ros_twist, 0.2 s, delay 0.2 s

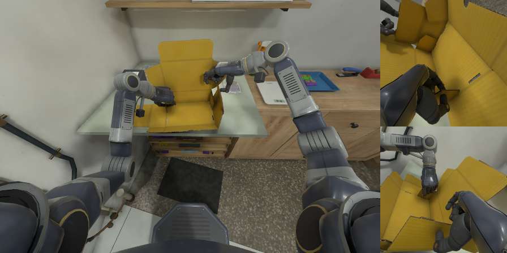R 581 -88 151, 11 33 -94, 27 90 34, 33, tips 15 13 109, 15 80 111, 6 43 74, -10 41 66, -21 39 59. L 586 125 34, 41 6 -91, -15 99 0, 0, tips 15 -35 106, 20 -49 107, 7 -46 59, -10 -43 56, -22 -41 51. Base. Camera 102 1 507, 60 1 -80, 2 -100 0

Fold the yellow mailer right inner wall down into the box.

right_twist: {linear: {x: 0.007, y: -0.187, z: 0.021}, angular: {x: 0.06, y: 0.09, z: -0.28}}
right_gripper: {position: 0.033}
right_thumb: {thumb_x: 0.000, thumb_y: 0.000, thumb_z: 0.000}
right_index: {index_x: 0.000, index_y: 0.000, index_z: 0.000}
right_middle: {middle_x: 0.000, middle_y: 0.000, middle_z: 0.000}
right_ring: {ring_x: 0.000, ring_y: 0.000, ring_z: 0.000}
right_little: {little_x: 0.000, little_y: 0.000, little_z: 0.000}
left_twist: {linear: {x: 0.000, y: 0.000, z: 0.000}, angular: {x: 0.00, y: 0.00, z: 0.00}}
left_gripper: {position: 0.000}
left_thumb: {thumb_x: 0.000, thumb_y: 0.000, thumb_z: 0.000}
left_index: {index_x: 0.000, index_y: 0.000, index_z: 0.000}
left_middle: {middle_x: 0.000, middle_y: 0.000, middle_z: 0.000}
left_ring: {ring_x: 0.000, ring_y: 0.000, ring_z: 0.000}
left_little: {little_x: 0.000, little_y: 0.000, little_z: 0.000}
cmd_vel: {linear: {x: 0.000, y: 0.000}, angular: {z: 0.00}}
